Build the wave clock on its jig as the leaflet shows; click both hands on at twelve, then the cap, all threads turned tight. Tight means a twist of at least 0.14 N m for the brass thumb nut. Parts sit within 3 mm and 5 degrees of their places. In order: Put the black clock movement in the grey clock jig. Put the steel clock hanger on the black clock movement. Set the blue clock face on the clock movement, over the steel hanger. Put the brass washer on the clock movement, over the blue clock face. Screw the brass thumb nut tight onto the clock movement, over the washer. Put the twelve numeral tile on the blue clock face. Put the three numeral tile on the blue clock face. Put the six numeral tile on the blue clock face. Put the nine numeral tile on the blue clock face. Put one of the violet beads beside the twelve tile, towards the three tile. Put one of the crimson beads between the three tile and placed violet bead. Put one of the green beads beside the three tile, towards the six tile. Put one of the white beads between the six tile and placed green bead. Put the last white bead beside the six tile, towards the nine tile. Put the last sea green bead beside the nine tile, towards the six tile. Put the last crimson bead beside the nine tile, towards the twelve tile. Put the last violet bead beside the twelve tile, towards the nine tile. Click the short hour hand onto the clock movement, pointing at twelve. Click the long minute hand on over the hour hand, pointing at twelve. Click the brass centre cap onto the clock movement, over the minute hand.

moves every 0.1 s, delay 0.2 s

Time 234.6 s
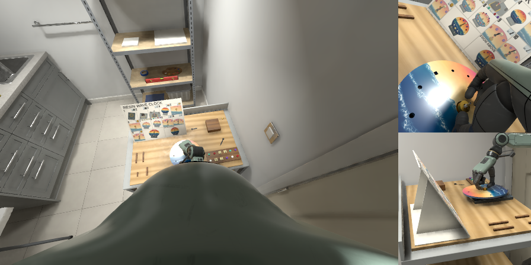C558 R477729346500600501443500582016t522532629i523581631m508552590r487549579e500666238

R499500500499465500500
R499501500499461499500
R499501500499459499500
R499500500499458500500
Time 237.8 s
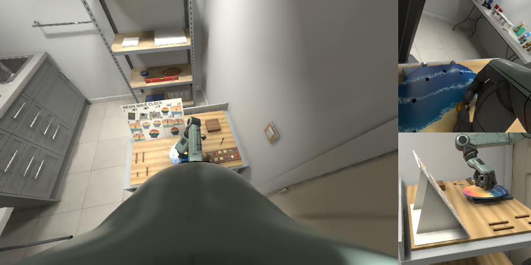C558 R476729346500600500432500427006t522537629i524572631m508552581r487549571e498657287

R501501500500533500500
R501501500501534500500
R501501501501533500500
R502501501500533500500
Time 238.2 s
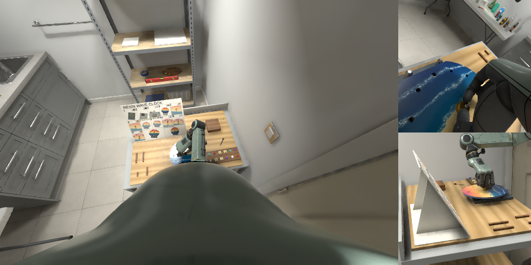C558 R476729346500600499410500457006t522537628i524572631m508553576r487551568e500660279

R502501500500534500500
R502501500501534500500
R502501500501533500500
R502501500501533500500
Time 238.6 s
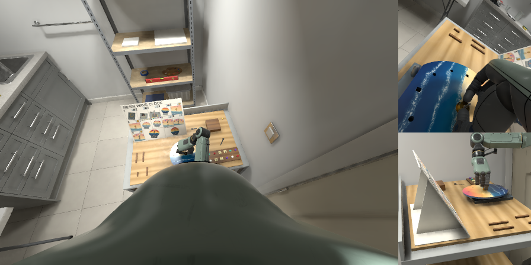C558 R476729346501600499400501506006t523537628i524572631m508553576r487551568e502664264

R502501500501533500500
R502501499501533500500
R502500499501532500500
R502500499501530500500
